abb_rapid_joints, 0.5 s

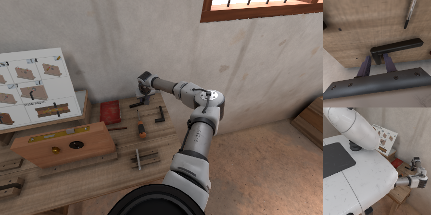R joints 36 89 -104 77 -99 56 -152, 918 44 17, 36 11 -93, -31 95 -1, 36. Torso joints 687. Base. Camera 250 -7 639, 68 -6 -73, -9 -100 0
MoveAbsJ [36.2,88.6,-104.0,77.5,-99.3,56.0,-152.2], vmax, fine, tool0;
g_MoveTo 35.8;
Set_torso [687.0];
Set_base [0.0,0.0,0.0];

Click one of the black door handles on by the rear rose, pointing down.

MoveAbsJ [36.2,88.5,-104.0,77.5,-99.3,55.9,-152.2], vmax, fine, tool0;
g_MoveTo 0.0;
Set_base [-0.1,0.1,0.0];
